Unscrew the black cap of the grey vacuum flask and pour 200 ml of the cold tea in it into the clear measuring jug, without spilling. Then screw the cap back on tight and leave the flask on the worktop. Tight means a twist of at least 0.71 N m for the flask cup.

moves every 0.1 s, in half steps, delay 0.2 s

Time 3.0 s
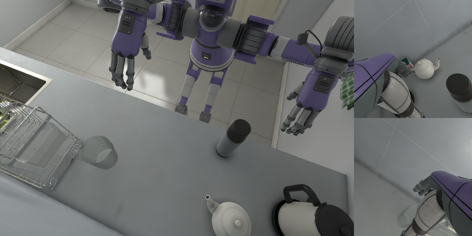C561 R478591336500600500461500408096t515488623i521606624m504606625r487607622e450583411 L587613317499600500538500592096t515512623i521394624m504394625r487393622e648612367

hold
R500502500 L500502500
Re497498501 Le503496503
Re495492502 Le506492507
Re492488503 L500502500e507486509
R498504499e491486505 Le510482513
Re489482506 Le511478515
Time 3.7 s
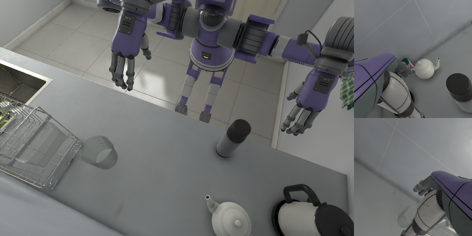C561 R478591336500600500461500408096t515488623i521606624m504606625r487607622e449582411 L587613317499600500538500592096t515512623i521394624m504394625r487393622e649611368

Re490478509 Le513474516
R501502498e490474509 L499502497e512470518
Re491474511 Le513466520
Re493472512 Le513466520
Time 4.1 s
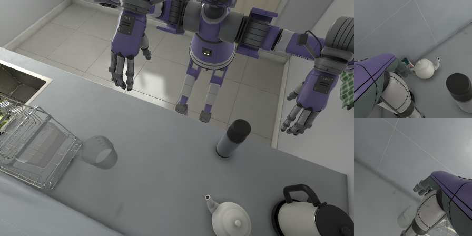C561 R478592336500600500461500408096t515488623i521606624m504606625r487607622e447578413 L587613317500600500538500592096t515512623i521394624m504394625r487393622e651606371

Re495474513 Le511466520
R500500500e497474512 Le510466519
Re499474513 L500500500e510466519
Re501474513 Le509466516
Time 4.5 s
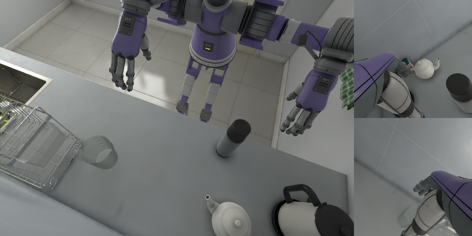C561 R478592336500600500461500408096t515488623i521606624m504606625r487607622e446572416 L587613317500600500538500592096t515512623i521394624m504394625r487393622e653598376

R500500500e502476512 L500500500e507468516
R500498500e504478512 L502498501e507468516
R499498502e506478513 Le505468515
R499498502e507478514 L499498502e504472512
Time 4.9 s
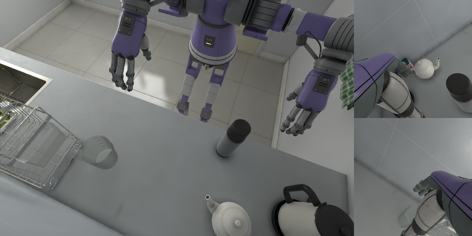C561 R478592336500600500461500408096t515488623i521606624m504606625r487607622e446567418 L587613317500600500538500592096t515512623i521394624m504394625r487393622e655592379

R500496500e506484511 Le503482510
R501502498 L500502500
hold
hold
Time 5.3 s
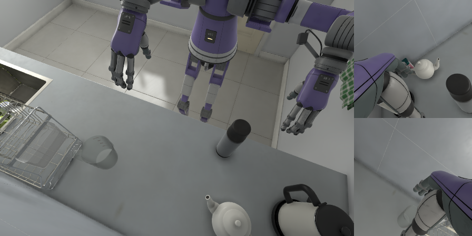C561 R478591336500600500461500408096t515488623i521606624m504606625r487607622e448564420 L587613317500600500538500592096t515512623i521394624m504394625r487393622e655588381

hold
hold
R495508513497500492500
R490524520493498484500
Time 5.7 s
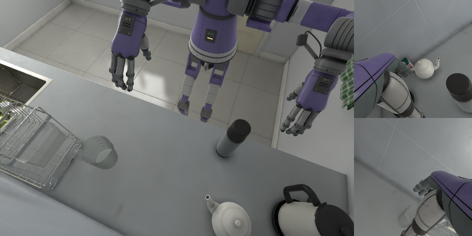C561 R478592336500600500461500408096t515488623i521606624m504606625r487607622e448564420 L587613317500600500538500592096t515512623i521394624m504394625r487393622e655588381

R491540522491498475500
R501552518490498470500
R516562509490498466500
R528572500489496463500
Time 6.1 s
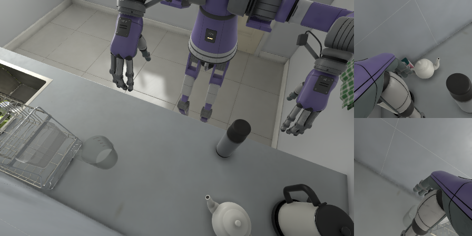C561 R477598339513599496462501407096t515488623i521606624m504606625r487607622e440572426 L587613317500600500538500592096t515512623i521394624m504394625r487393622e656588381

R537576493488496461500
R544576487487496462500e481558514
R550580483488498461500e489558506
R553578480487498462500e493560501
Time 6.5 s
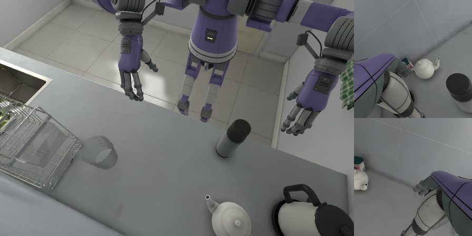C561 R484612339538592489465503406096t515488623i521606624m504606625r487607622e434585430 L587613317499600500538500592096t515512623i521394624m504394625r487393622e655588381

R556580477487496462500e498568495
R559582476487496462500e504572489
R562584475488498461500e510578485
R564582474487498462500e516580481
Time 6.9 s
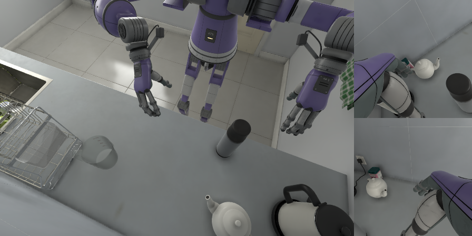C561 R496628334561577482468503405096t515488623i521606624m504606625r487607622e434598429 L587613317500600500538500592096t515512623i521394624m504394625r487393622e655588381

R567586473488498461500e525590480
R567582473487498462500e534594479
R568580476485498462500
R570584476485496462500
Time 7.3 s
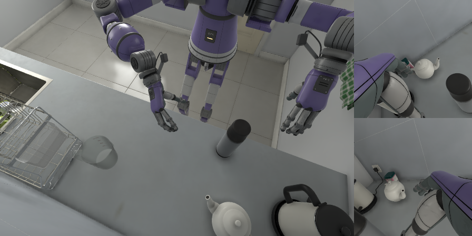C561 R510644329580557478471504404096t515488623i521606624m504606625r487607622e439615425 L587613317499600500538500592096t515512623i521394624m504394625r487393622e656588381

R567582477487498462500
R567578479487498462500
R567580484488498461500
R564574487487498462500
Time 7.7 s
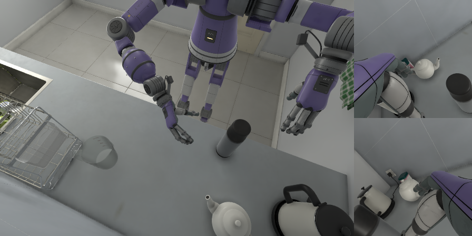C561 R525660324592531476474502403096t515488623i521606624m504606625r487607622e450632420 L587613317499600500538500592096t515512623i521394624m504394625r487393622e655588381

R555566496488498465500
R550558505489498468500
R536542512492500473500
R524530514495500481500
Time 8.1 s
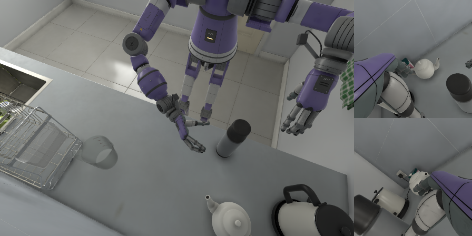C561 R537674323597505477477501403096t515488623i521606624m504606625r487607622e465641413 L587613317500600500538500592096t515512623i521394624m504394625r487393622e655588381

R511514511497500490500
hold
hold
R498500499500500500500
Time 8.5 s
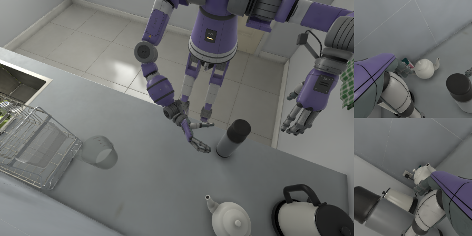C561 R542678325597492478478500403096t515488623i521606624m504606625r487607622e471646414 L587613317499600500538500592096t515512623i521394624m504394625r487393622e655588381

hold
hold
R523498492
R547498484
R568496480
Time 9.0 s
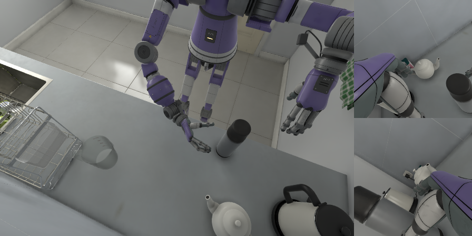C561 R543678325597492478478500403096t515488623i521606624m504606625r487607622e472646413 L587613317500600500538500592096t515512623i521394624m504394625r487393622e655588381

R573498480
R575498480
R569500483
R561498483
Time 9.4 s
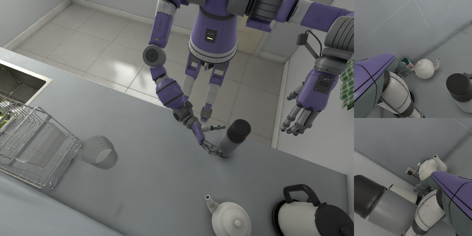C561 R557678321597492478478500402096t515488623i521606624m504606625r487607622e483648409 L587613317500600500538500592096t515512623i521394624m504394625r487393622e655588381

R550500488
R536500491
R526500495
R514500497
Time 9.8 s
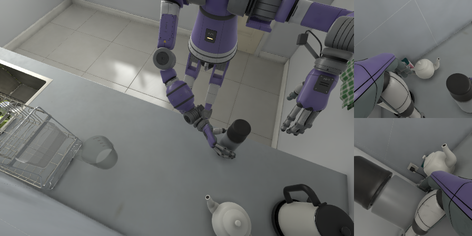C561 R568678318597492478478500403096t515488623i521606624m504606625r487607622e493648407 L587613317499600500538500592096t515512623i521394624m504394625r487393622e655588381

hold
hold
hold
Ri500495501m500495500r500495500 L479504515490524504500t500496501i500505501m500505500r500505500
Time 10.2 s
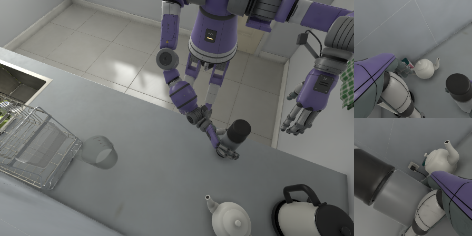C561 R570678318597492478478500403096t515488623i521606624m504606625r487607622e495648406 L587613317499600500538500592096t515512623i521394624m504394625r487393622e655588381

L457510532478550511500
Ri500495501m500495500r500495500 L442514543469574513500t500496501i500505501m500505500r500505500
Ri500494500m500495500r500495500 L435516545463590511500t500495501m500501500r500503500
Rm500495500r500495500 L432516541459600510500t500487502i500506501m500502500
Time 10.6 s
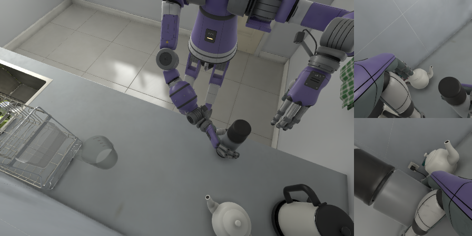C561 R570678318597492478478500403096t515488623i521600625m504601625r488601622e495648406 L580614322493599489563514576094t515508624i521400625m504399625r488398622e659591385

Ri500496500m500495500r500495500 L435516534459600505500t500496501i500501500
Ri500495500m500495500r500495500 L439516527456598502500t500503499i500499499
Ri500495500m500495500r500495500 L439516527454600497500i500497499
Ri500496500m500495500r500495500 L441514524452600491500e464486449
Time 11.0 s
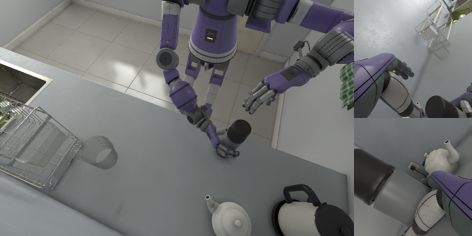C561 R570678318597492478478500403091t515488623i521593626m504595625r488595622e495648406 L566617328475592471595529512086t515502625i521402626m504400625r488400622e659593386

Ri500495500m500495500r500495500 L442512522451600487500e450480437
Ri500495500m500495500r500495500 L443512518449600482500
Ri500496500m500495500r500495500 L448514516451596478500
Ri500495500m500495500r500495500 L449514514448596473500
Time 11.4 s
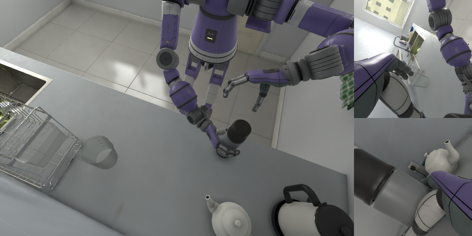C561 R570678318597492478478500403085t515488623i521587625m504589625r488588622e495648406 L554620333460584464579513441090t515506624i521401625m504401625r488400622e650590374

Ri500495500m500495500r500495500 L450512512450594469500e410470434
R501500503i500495500m500495500r500495500 L451510510451590465500e403460442
Ri501500500m500495500r500495500 L451510510452592459500e392456446
Ri500501500m500495500r500495500 L453510509456590454500e385458454
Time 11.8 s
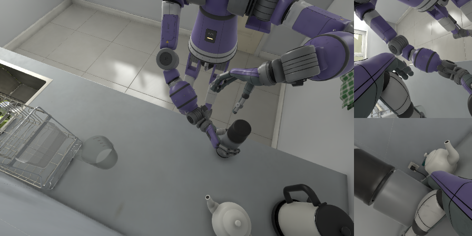C561 R570678318597492478477500403079t515488623i521582625m504582625r488582622e495648406 L543622335453581465523473407090t515506624i521401625m504401625r488400622e633585360

R501500503m500495500r500495500 L457510506459588451500e379456464
Rm500495500r500495500 L459506505463586446500e375456478
Rm500495500r500498500 L461506506466588441500e367458487
R501500503m500495500r500501500 L464506505473586438500e370466497
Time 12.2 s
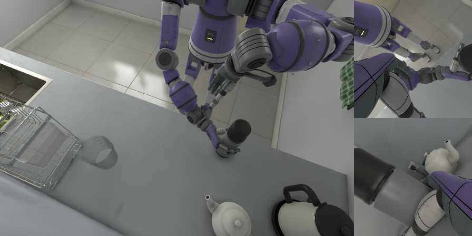C561 R570678318597492478478500403077t515488623i521583625m504576625r488577622e495649407 L535625337460586469453452426090t515506624i521401625m504401625r488400622e608576353

Rm500495500r500501500 L468510504480580438500e376458513
Rt500513503i500495500m500498499r500499500 L476506501487566445500e393448526
Rt501538504i500482498m500492497r500496499 L487502501492550456500e422454529
Rt503560496i499470493m500486494r500492499 L496506500498528473500
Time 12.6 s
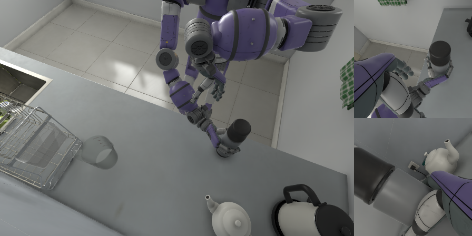C561 R570677318597492478478500403071t515490624i521582625m504572626r488577622e495648407 L529626338482594472407475474090t515506624i521401625m504401625r488400622e584567355

Rt503561490i499466490m500480492r500490498
Rt503556489i499468491 L501500498
Rt502551489i500469493m501481492r501490498
R498500499t501548490i500471494
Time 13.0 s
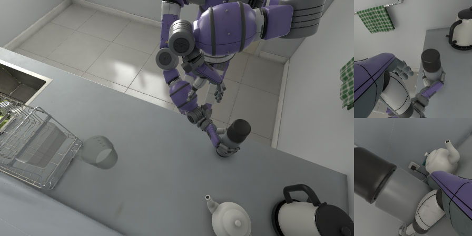C561 R570677318597492478478500403048t517512626i520578623m503571625r487575621e495649407 L529627338490596473402486486090t515506624i521401625m504401625r488400622e578565357

R493488501498500499500
R484474502496498499500
R464464509490494498500t501548489i500469493
R444462516485492500500
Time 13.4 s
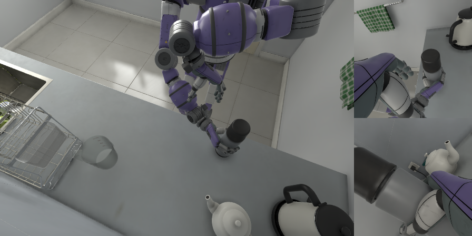C561 R569676319597492478478499403047t516512626i520578623m504571625r487576621e492649407 L529627337490596473402486486090t515506624i521401625m504401625r488400622e578565357

R423476521480490501500
R414484521480490503500
R407494521481490505500e445474502
R406494518480492507500e447472502
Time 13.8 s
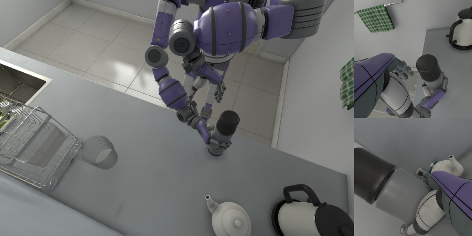C561 R555671323598490485484487402047t515513625i521578623m504571625r488576621e480646409 L528627338490596473402486486090t515506624i521401625m504401625r488400622e578565357

R415490513483494510500
R426490511488496513500
R439484506491496511500
R454488503494498510500
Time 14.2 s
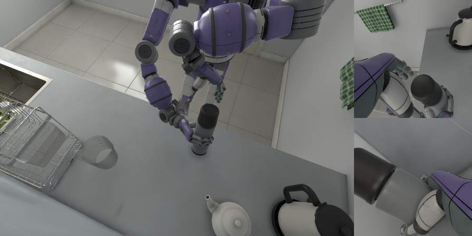C561 R537670326599494490489475404047t515513625i521578623m504571625r488576621e469641410 L528627338490596473402486485090t515506624i521401625m504401625r488400622e578565357

R477492499497500507500
R492496499
hold
R500498500499500502500
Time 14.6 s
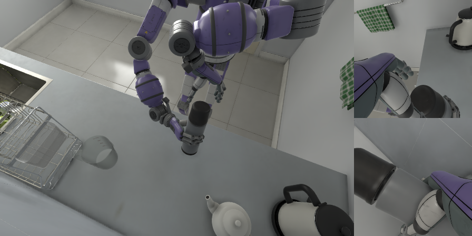C561 R531669326600499491491472404047t515513625i521578623m504571625r488576621e465638410 L528627338490596473402486485090t515506624i521401625m504401625r488400622e578565357

L498502499t500498500i500502500m500502500r500502500
L497518497498502499500t500494501i500503501m500501500
L495536491t500498500i500501500m500502500
L494550487m500501500
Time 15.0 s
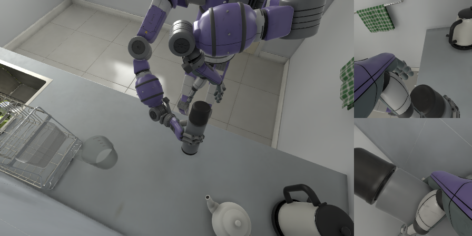C561 R531669326600499491491472404047t515513625i521578623m504571625r488576621e465638410 L528628337490596473402486486086t515504624i521402625m504402625r488402622e578565356

R500498500499500502500 L493556484
L494550487t500501500e485526494
L496538490e488516497
L498520495500500500500
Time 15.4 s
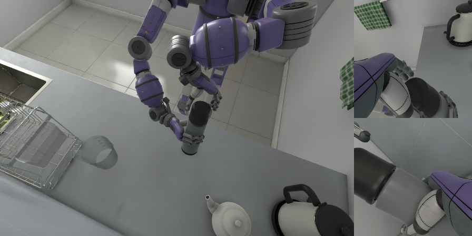C561 R531669326600499491491472404047t515513625i521578623m504571625r488576621e465638410 L527638334490596473402486486086t515503624i521402625m504403625r488402622e575571355

hold
L500500500
hold
Lt500498500i500503500m500502500r500502500
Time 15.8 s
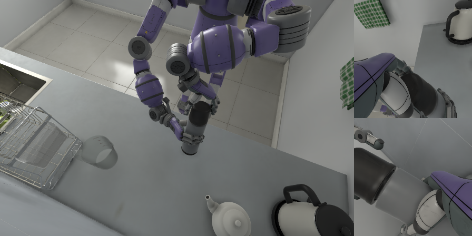C561 R531669326600499491491472404047t515513625i521578623m504571625r488576621e465638410 L527641333490596473402486486086t515504624i521402625m504403625r488402622e574572355

Lt500495500i500506500m500505500r500505500
Lt500495500i500506500m500505500r500505500
Ri499470494m501482493r500490499 Lt500495500i500506500m500505500r500505500
Lt500495500i500506500m500505500r500505500
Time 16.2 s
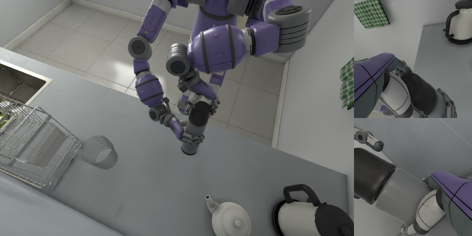C561 R531669326600499491491472404047t515513625i521578623m504571625r488576621e465638410 L527641333490596473402486486077t515499624i521408625m504407625r488406622e574572355

Lt500495500i500506500m500505500r500505500
Lt500495500i500500501m500505500r500505500
Lt500491500i500506500m500502500r500506500
Lt502467496i499520499m500509499r500504500
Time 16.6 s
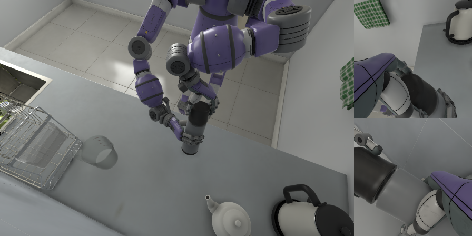C561 R531669326600499491491472404047t515513625i521579624m504571625r487576622e465638410 L527641333490596473402486486070t515496624i521411625m504411625r488412622e574572355

Lt504446485i499533494m500517497
Lt506440479i499537492m500520496
Lt506440478i499540491m501522496r500510499
Lt506441477
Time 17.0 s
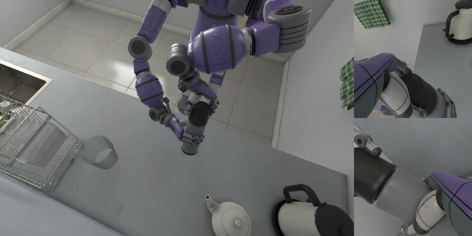C561 R531669326600499491491472404047t515513625i521579624m504571625r487576622e465638410 L527641333490596473402486486065t515492625i521412625m503411625r488415622e574572355

hold
Lt506440477m501522496r501509499
hold
L499500502500498500500
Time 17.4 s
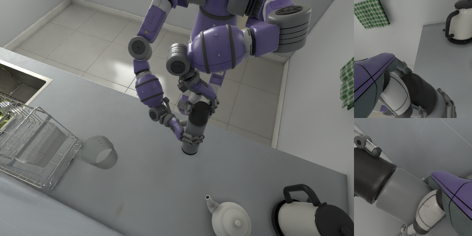C561 R531669326600499491491472404047t515513625i521579624m504571625r487576622e465638410 L527641333490596473402486487065t515492625i521412625m504411625r487418621e574572355

R500498500499502502500 L499500502502492501500
R500498500499504502500 L502500501503484503500
R501498498500506500500 L502500501501474507500
R501496498498510499500 L502500501503466510500
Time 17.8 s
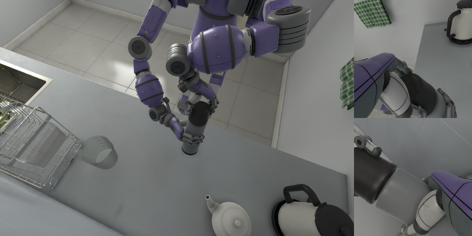C561 R531669326600499490490472404047t515513625i521579624m504571625r487576622e465638411 L527641333491596473403485482065t513492624i522413625m504411625r487418621e574573354

R499496497498512499500 L501500503506456513500
R499498497498514499500 L502498501507448516500t516440477i497538491r501510499
R500498496499518497500 L501498503507432520500t521440477r500510499e522508494
R502500494500524496500t506548490m501484494r501489498 L501500503509416525500t527440477i496534491m497523495
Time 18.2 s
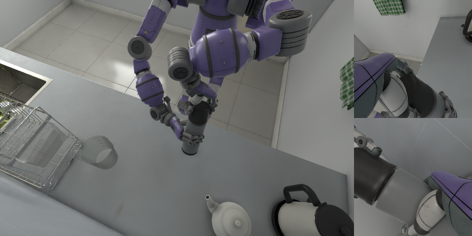C561 R531668326599498486486471405046t513512625i521578624m504570625r487576622e464639412 L527641333491596473412480457063t499491622i524416625m507411625r488414622e576575353

R502498494499528493500 L501498503511402530500t531440477
R501500496499530493500 L502500501513392533500e568514486
R501498498498528495500 L504500500511390532500i497537491m499521496r501509499
R498496499498526495500 L506500502511392530500t506440476i498540491r501502500e590508495
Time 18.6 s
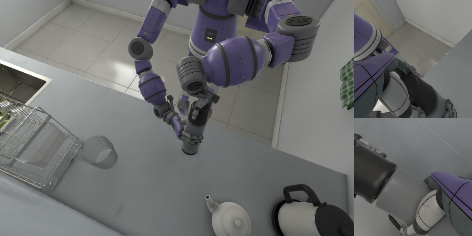C561 R531668325596493472471471409047t516512625i521578624m505570625r487575621e465645417 L527641334490596473458471414064t521492624i522413625m504412625r486420621e585578351

R498496499496526494500 L506498502511392530500t501441477i499541491r501496501
R498496499494526493500 L506500502511392530500e605506508
R498500499496524494500 L506502502511394530500t499441477r501499500
R498496499496524494500 L503500503511394530500t499441477r501509498e599498522
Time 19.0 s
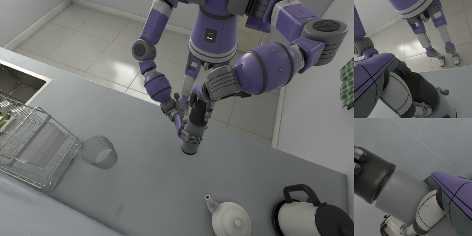C561 R530668324589489456455471416047t515512625i521578624m505570625r487575621e468652423 L528641334490596472534477409064t525491624i520412625m502413625r487418622e604579351

R498492499496522494500 L503496503510400530500t498441477
R499496502496522494500 L502500505510402528500e570478530
R499498502498518495500 L501502503509416525500t498441477r501507499
R498496499497514497500 L501500503507434520500e525458523
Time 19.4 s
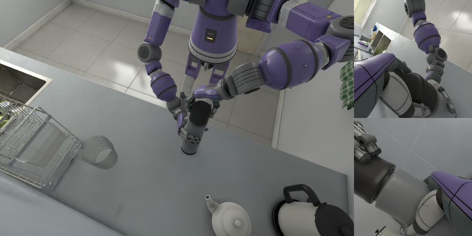C561 R530668323580484443441472424047t515512625i521578624m505570625r487575621e474658428 L528641335490596472589496454064t522491624i520412625m502412625r487420621e621578356

R498498499499512497500 L499500502505448515500
R500498500499512497500 L499500502506452513500t499441477m502521496r502508499e499466513
R499498502499512497500 L500502504506450513500e511502504
R500496500497512497500 L500500504507444516500
